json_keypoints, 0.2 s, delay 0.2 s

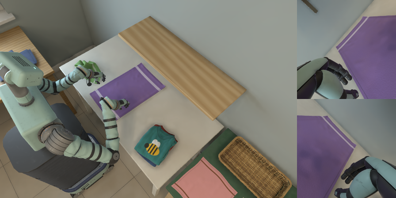R 461 -142 85, 2 4 -100, 100 -5 1, 21, tips 13 23 104, 18 56 105, 4 56 105. L 463 126 85, 1 0 -100, -100 1 -1, 22, tips 13 -22 105, 18 -57 106, 3 -57 105. Base. Camera 170 -743 1276, 33 39 -86, 77 -64 0
{"right": {"points": [458.9, -146.3, 205.0, 440.5, -140.5, 84.8, 481.1, -142.6, 85.3], "thumb": [13.1, 22.8, 104.4], "index": [17.6, 56.0, 105.0], "middle": [3.6, 56.2, 105.2]}, "left": {"points": [461.5, 126.2, 205.3, 442.0, 126.0, 85.1, 483.9, 125.4, 85.6], "thumb": [12.8, -22.1, 104.6], "index": [17.8, -56.6, 105.7], "middle": [3.4, -56.6, 105.4]}, "base": [0.0, 0.0, 0.000]}

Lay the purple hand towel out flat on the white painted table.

{"right": {"points": [386.2, -138.4, 169.5, 365.8, -137.9, 49.5, 407.4, -138.6, 49.6], "thumb": [13.2, 22.4, 104.7], "index": [17.6, 56.5, 105.1], "middle": [3.6, 56.1, 104.8]}, "left": {"points": [390.1, 127.2, 168.9, 369.4, 127.1, 48.9, 410.9, 126.5, 48.9], "thumb": [12.9, -21.9, 104.8], "middle": [3.4, -56.9, 104.9]}}
